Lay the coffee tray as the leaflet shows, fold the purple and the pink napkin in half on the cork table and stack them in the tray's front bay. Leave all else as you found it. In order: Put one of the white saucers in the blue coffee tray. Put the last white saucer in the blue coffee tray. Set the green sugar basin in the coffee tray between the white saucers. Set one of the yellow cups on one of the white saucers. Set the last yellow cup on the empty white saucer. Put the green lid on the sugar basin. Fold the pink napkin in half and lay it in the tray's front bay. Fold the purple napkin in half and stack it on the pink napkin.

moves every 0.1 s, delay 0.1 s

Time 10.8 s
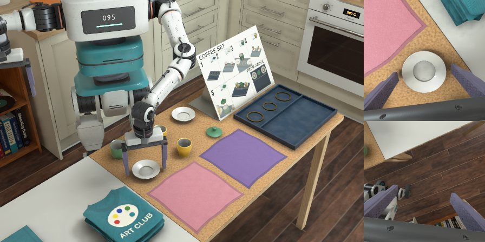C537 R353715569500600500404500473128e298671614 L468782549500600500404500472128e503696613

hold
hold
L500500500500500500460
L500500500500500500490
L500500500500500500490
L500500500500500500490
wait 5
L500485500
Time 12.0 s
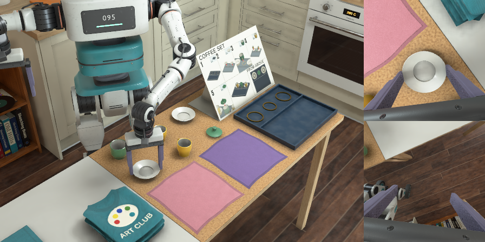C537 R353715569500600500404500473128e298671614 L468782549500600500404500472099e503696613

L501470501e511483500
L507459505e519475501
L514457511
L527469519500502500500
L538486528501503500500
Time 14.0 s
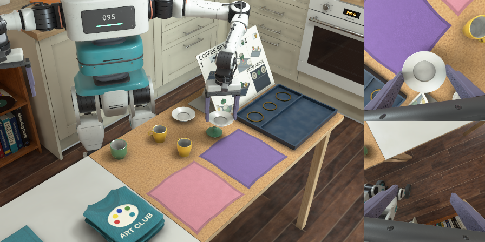C537 R353715569500600500404500473128e297671614 L542762605500600500401500488099e558680677

L545500532501502499500
L544500533501503499500
L544500533500503500500
L544503532500502500500
L541508529500502499500
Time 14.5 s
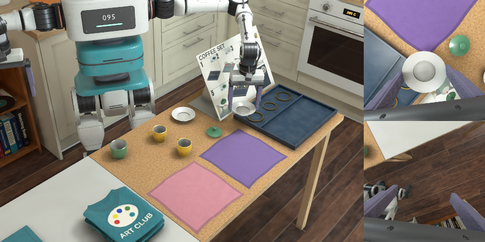C537 R353715569500600500404500473128e297671614 L567762623499600500400499493099e558678696

L529515521500503499500
R500500500 L516519511
L506514505501501499500
L501505501
L500500500500500500500
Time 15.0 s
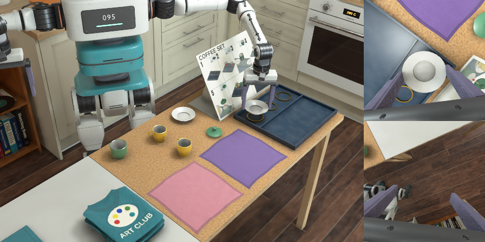C537 R353715569500600500404500473128e297671614 L580769633500600500400500497099e557678701

hold
hold
L501508503
L502517506
L502518504
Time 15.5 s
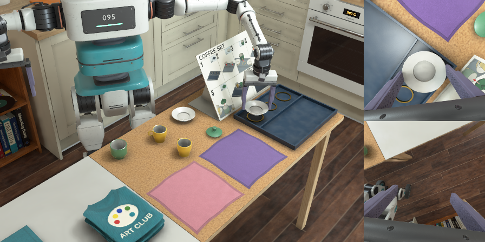C537 R353715569500600500404500473128e297671614 L580771634500600500400500497099e557678701

L501514502
L500511500
L499509500
L500506500
hold
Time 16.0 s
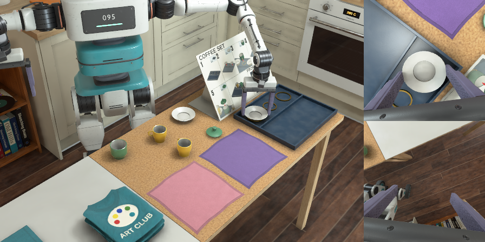C537 R353715569500600500404500473128e297671614 L581779635500600500400500497099e558679699

hold
L500500500
L500500500500500500511
hold
hold
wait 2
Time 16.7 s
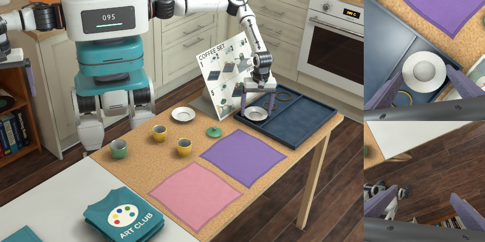C537 R353715569500600500404500473128e297671614 L581779635500600500400500497110e558679699

hold
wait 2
L497489497
L491478492500501500500
L479480482502503499500
L468488474504505498518
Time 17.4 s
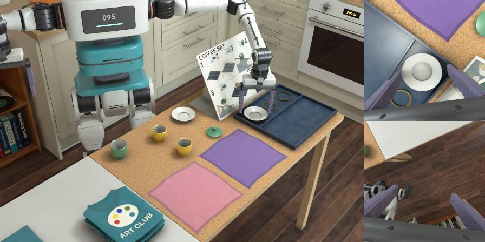C537 R353715569500600500404500473128e297671614 L578773633500600500400500498110e557679700

L463495468505506498500e504504469
L462499467505506499500e503502463
L461500468504506499500e500505461
L459500471504506499500e498506461
L456501476505507499500e496505462
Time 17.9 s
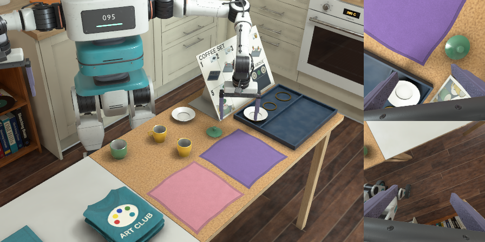C537 R353715569500600500404500473128e297671614 L557771615504600509401503510128e559681683

L454500482505507499500e494505463
L452500494505507499500e494503471
L452501505506507500500
L454502516506507500500
L456502526505507500500
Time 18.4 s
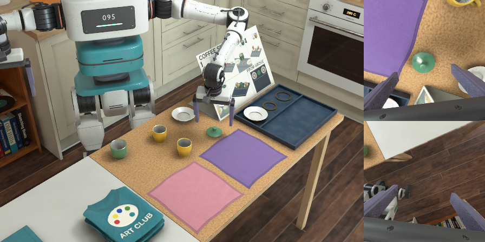C537 R353715569500600500404500473128e297671614 L532771611508598518403503523128e556683665

L460501533505506500500
L463501536505506500500
L465502537505506500500
L466502536505505501500e497504493
L472501530504504501500e497502492
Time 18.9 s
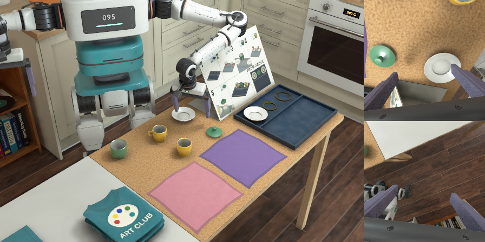C537 R353715569500600500404500473128e297671614 L510772629512596525406502535128e555686662

L480501521503503501500
L490500511
L497500504
hold
hold
hold
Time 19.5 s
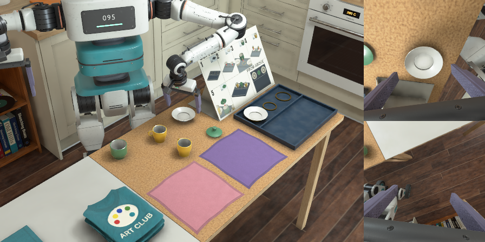C537 R353715569500600500404500473128e298671614 L503772637512595528408500538128e554687660

hold
L500509500
L500518500
L500521500
L500518500
L500510500
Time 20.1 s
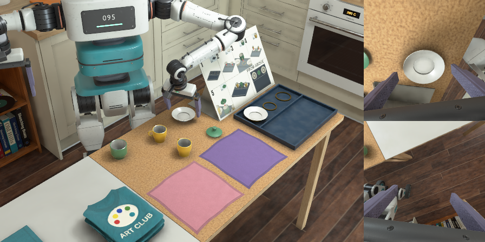C537 R353715569500600500404500473128e298671614 L503779637511595529408500538128e553690659

hold
hold
L500500500500500500460
L500500500500500500460
L500500500500500500460
hold
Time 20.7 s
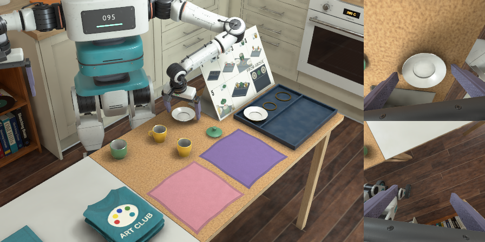C537 R353715569500600500404500473128e297671614 L503781637512595529408500538124e553691659

L500500500500500500460
L500500500500500500490
L500500500500500500490
L500500500500500500490
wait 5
L500487499
L502473497
L511467489500499500500
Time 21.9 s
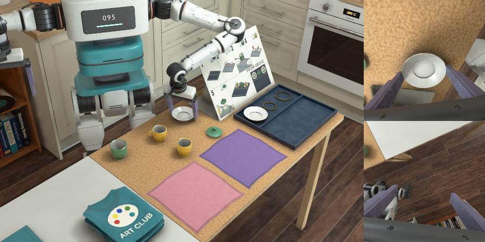C537 R353715569500600500404500473128e297671614 L503779637512595528408500538102e553690659

L521469480501498500500
L529481471501497500500
L534493465500496499500e500491497
L537499463500496499500
L538500463499496499500
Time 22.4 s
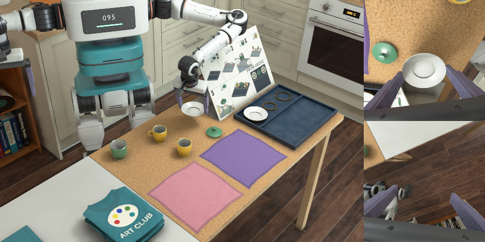C537 R353715569500600500404500473128e297671614 L515767625510595530406499534102e555683661

L541500468499496499500
L544500476499496499500
L548500487499495499500
L551500499499495499500
L549501512500495499500e507494521
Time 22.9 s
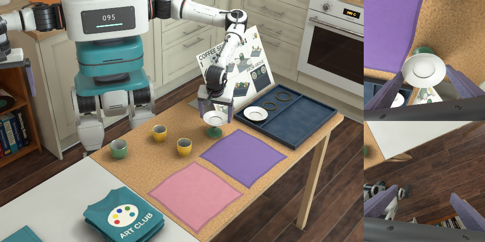C537 R353715569500600500404500473128e297671614 L538767610507595530403499526102e554683660

L546500522500495499500
L543500529500496500500
L540500534500496500500
L538500536500496499500
L538499536500496499500
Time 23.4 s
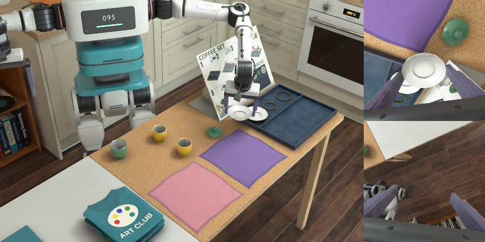C537 R353715569500600500404500473128e298671614 L563767623505595530401499517102e558681675

L538499535500496500500
L538500535500496500500
L538500535501497499500
L538500536501497499500
L538500536500496500500
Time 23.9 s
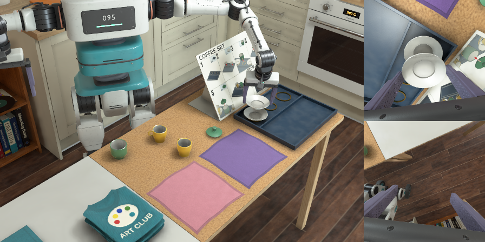C537 R353715569500600500404500473128e298671614 L584767643503595531400500510102e559680690

L538500536500496500500
L538500535500496499500
L538499535500496499500
L538500535500497499500
L536501534500497499500
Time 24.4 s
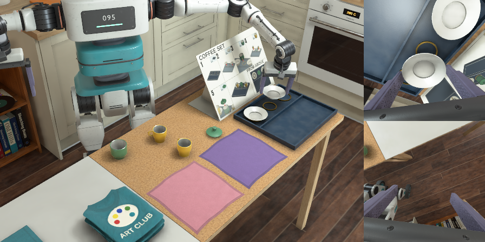C537 R353715569500600500404500473128e298671614 L605767663500595531400499502102e558679696

L529504526501497499500
L520506517501497499500
L510504509
L503501503
hold
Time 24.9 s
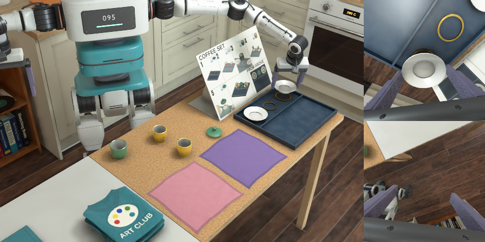C537 R353715569500600500404500473128e298671614 L618769676499595531400500497102e558681693

L500500499
hold
L500502500
L499509500e501499495
L498517499
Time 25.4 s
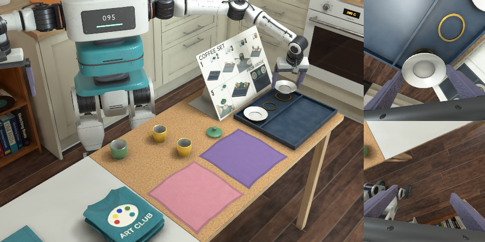C537 R353715569500600500404500473128e298671614 L619769676499595531400500497102e558681692

L499517499
L500514500
L500511500
L500509500
L500505500
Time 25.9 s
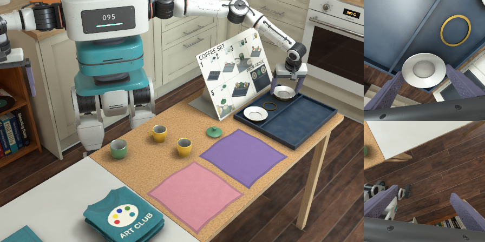C537 R353715569500600500404500473128e297671614 L618777675499595531400500497102e558683688

hold
hold
L500501500500500500510
L500501500500500500508
hold
hold
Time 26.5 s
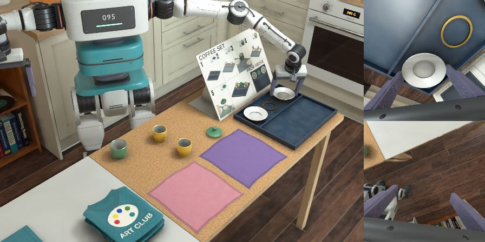C537 R353715569500600500404500473128e297671614 L618779675499595531400500497106e558684688

hold
hold
hold
hold
L500486499
L497472497
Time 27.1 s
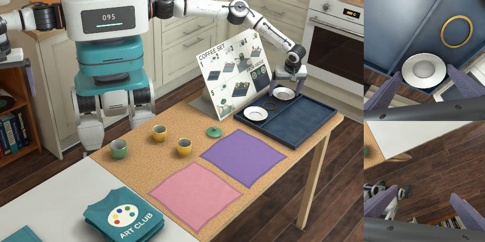C537 R353715569500600500404500473128e297671614 L618778675499595531400500497110e558684688

L486467488499500500500
L475471477498500500478
L466483468498500500500
L461495464498500501500
L460501463498500501500
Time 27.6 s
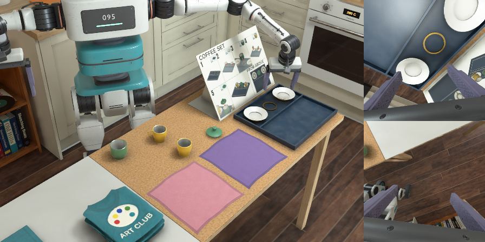C537 R353715569500600500404500473128e297671614 L606765664500596528400501497108e558678698

L459501462498500501500
L459501462497500501500
L459501462
L459500462498499501500
L459500462497500501500
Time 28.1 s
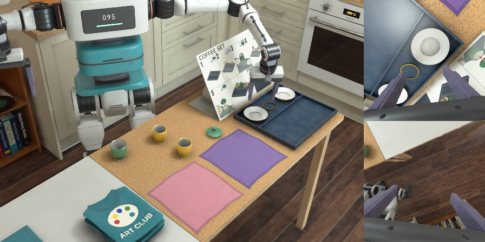C537 R353715569500600500404500473128e297671614 L584765643500597525400501497088e558679695

L460500463497500501500e502500480
L460501463497500501500e501499476
L459500463e500500474
L458500464498500500500e499501473
L457500466497500500500
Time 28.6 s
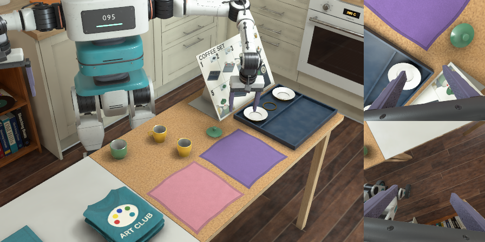C537 R353715569500600500404500473128e297671614 L562765622500598521400500497088e559679683

L455500468497500501500
L454500471497500501500
L452501473497500500500
L451501476497500500500
L450500479498500501500
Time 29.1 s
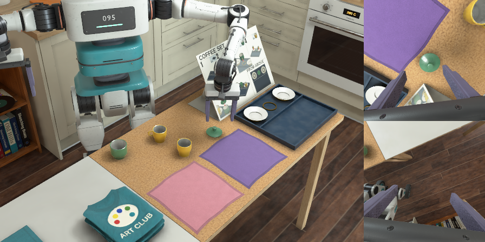C537 R353715569500600500404500473128e298671614 L536765605500599515400501497088e557681667

L449500481498500501500e490502472
L448500483497500501500e488501471
L447500484497500500500e487501471
L447501485497500500500e483504468
L448500484e481503468
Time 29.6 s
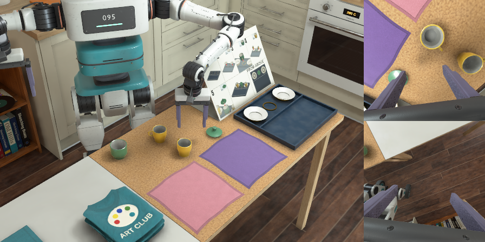C537 R353715569500600500404500473128e297671614 L508765596500599511400501497088e550682650

L448500484498500501500e477504467
L447500485497500501500e475504468
L447500485497500501500
L448500484497500500500
L448500484
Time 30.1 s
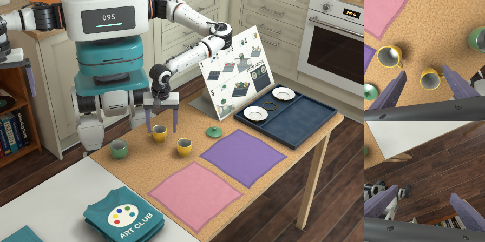C537 R353715569500600500404500473128e297671614 L479765587500600506400500497088e537685632

L447500485498500501500
L447500484497500501500e461500474
L448500484496500500500
L450499485
L459500488498501501500
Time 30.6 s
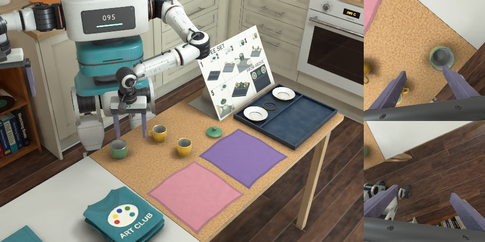C537 R353715569500600500404500473128e298671614 L450765578501600502400501497088e515686616

L470500491498500501500
L484500495
hold
hold
hold
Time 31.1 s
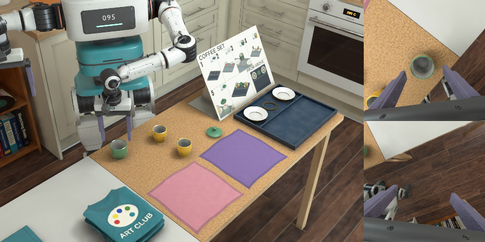C537 R353715569500600500404500473128e298671614 L439765575500600500400500497088e503688611

hold
L502507499
L503515498
L503519498
L501518499
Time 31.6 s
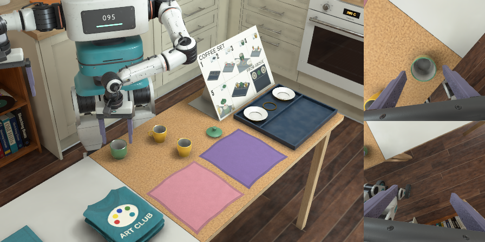C537 R353715569500600500404500473128e297671614 L440770574500600500400500497088e504689612

L500517500
L500515500
L500509500
L500503500
hold
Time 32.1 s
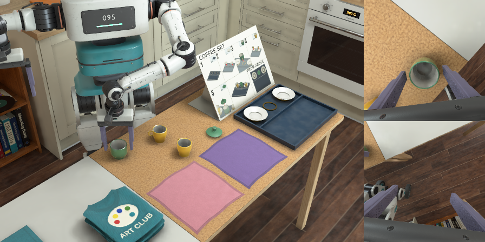C537 R353715569500600500404500473128e297671614 L440777574500600500400500497088e503694612

L500500500500500500460
L500500500500500500460
L500500500500500500460
hold
L500500500500500500460
L500500500500500500490
L500500500500500500490
L500500500500500500490
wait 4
L500486500e502489498
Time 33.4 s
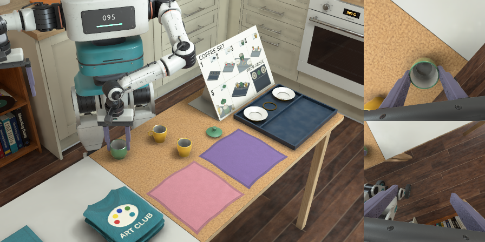C537 R353715569500600500404500473128e297671614 L440777574500600500400500497063e503694613

L501471500
L506460502
L515457505
L530468508
L544485512e541489517
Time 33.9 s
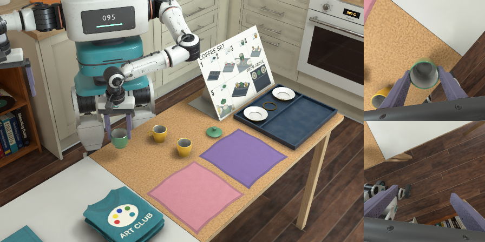C537 R353715569500600500404500473128e298671614 L443761575500600500400500497063e508685613

L550495515e544493522
L551499516e543497526
L551500515e541497529
L551500514e538495531
L551500515
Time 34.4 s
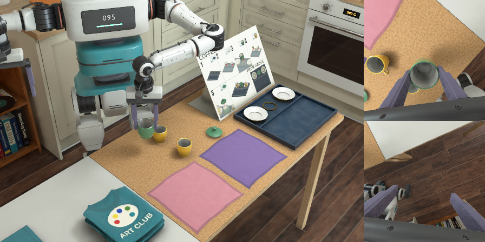C537 R353715569500600500404500473128e297671614 L469757583499600500400499497063e531682626

L552500515
L552500515
L551500515
L551500515
L551500514500500499500e520495539
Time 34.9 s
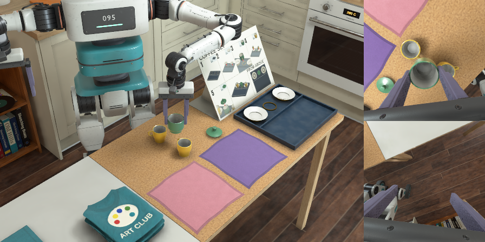C537 R353715569500600500404500473128e298671614 L498757591499600500400499497063e548681646

L551500514e516493537
L551499515
L551500517
L550500518
L549500520
